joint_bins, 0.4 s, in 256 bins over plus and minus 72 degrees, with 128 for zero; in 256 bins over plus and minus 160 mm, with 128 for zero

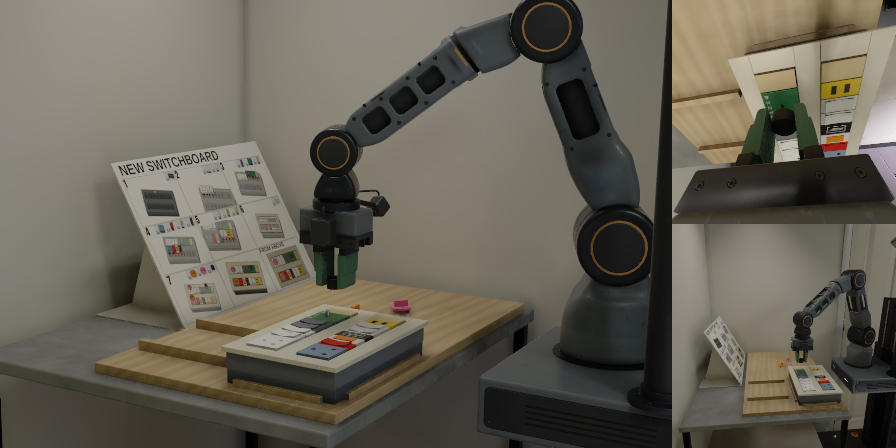R joints -22 14 114 0 52 111, 430 146 129, 0 -1 -100, -100 -1 0, 25. Torso joints 496. Base. Camera -374 1537 504, 49 -85 -18, -86 -50 1

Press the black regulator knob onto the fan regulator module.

125 131 126 128 127 131 3 128 128 128 128
